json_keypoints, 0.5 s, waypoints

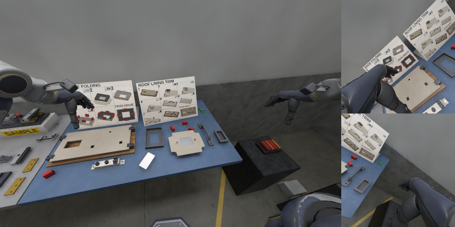R 457 -505 270, 0 0 -100, 100 0 0, 96, tips 15 -12 123, 21 106 124, 4 106 125, -13 107 122, -28 104 102. L 484 311 292, 0 0 -100, -100 0 0, 96, tips 15 12 123, 21 -106 124, 4 -106 125, -13 -107 122, -28 -104 102. Base. Head -5 41. Camera 118 -9 598, 75 -6 -66, -8 -100 0
{"right": {"points": [457.9, -505.2, 389.9, 399.4, -505.0, 270.1, 515.4, -505.0, 269.7], "thumb": [14.9, -12.0, 123.1], "index": [21.1, 105.6, 124.2], "middle": [3.9, 106.3, 125.3], "ring": [-12.6, 106.7, 121.6], "little": [-28.2, 104.3, 102.2]}, "left": {"points": [485.0, 310.6, 412.0, 426.5, 310.8, 292.2, 542.5, 310.8, 291.8], "thumb": [15.1, 12.0, 123.1], "index": [21.1, -105.7, 124.2], "middle": [4.0, -106.2, 125.3], "ring": [-12.5, -106.9, 121.5], "little": [-28.1, -104.4, 102.2]}, "base": [0.0, 0.0, 0.000], "head": [-0.081, 0.718]}

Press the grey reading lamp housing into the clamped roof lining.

{"right": {"points": [456.6, -504.8, 390.5, 398.4, -504.8, 270.5, 514.4, -504.8, 270.4]}, "left": {"points": [483.7, 311.0, 412.4, 425.5, 311.0, 292.5, 541.5, 311.0, 292.2]}, "base": [106.2, -62.7, 0.056]}
